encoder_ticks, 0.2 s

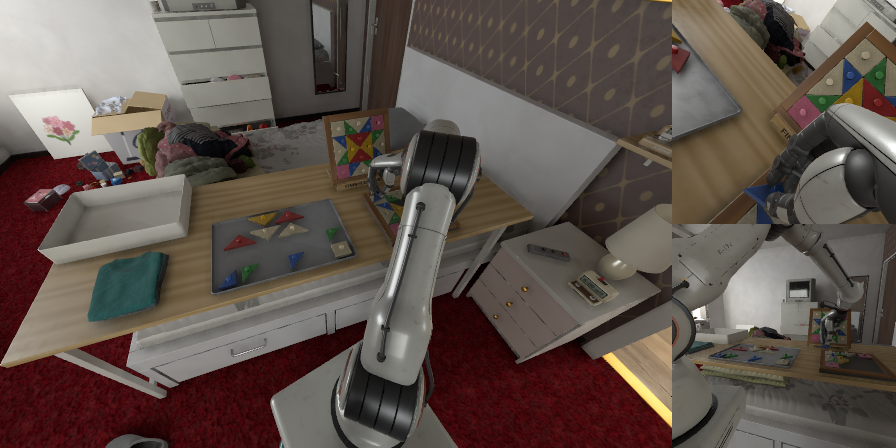R joints 50 37 82 31 59 -102, 604 -425 97, 5 2 -100, 98 17 5, 6, tips 21 52 177, 34 79 178, 9 80 178, -14 59 86, -30 57 78. Torso joints 460. Base. Camera 11 114 728, 60 -35 -72, -50 -86 0
2612,2465,2976,2399,2715,884,6,21,52,177,34,79,178,9,80,178,-14,59,86,-30,57,78,460,0,0,2048

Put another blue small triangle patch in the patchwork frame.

2641,2506,2909,2387,2695,946,0,22,57,175,33,76,177,9,77,177,-14,59,86,-30,57,78,460,0,0,2048
